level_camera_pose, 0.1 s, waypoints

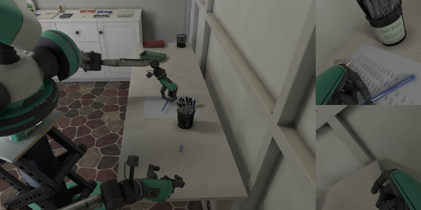R 24 626 490, 25 40 88, 92 20 -35, 32, tips 16 15 108, 16 80 109, 6 44 74, -9 40 66, -21 39 59. L 52 753 1067, -7 99 -12, -90 -1 43, 0, tips 18 -37 106, 19 -54 108, 7 -45 63, -10 -43 55, -22 -42 50. Camera 1522, -1 59 81, 100 1 0
R506656372525540588592520465032t500500500i500500500m500500500r500500500l500500500 L513688517493599488410499543000t500500500i500500500m500500500r500500500l500500500

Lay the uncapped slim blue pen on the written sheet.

R506656372524540588592520466033 L513694517493599488410499543001t500492495i502508495l501501501
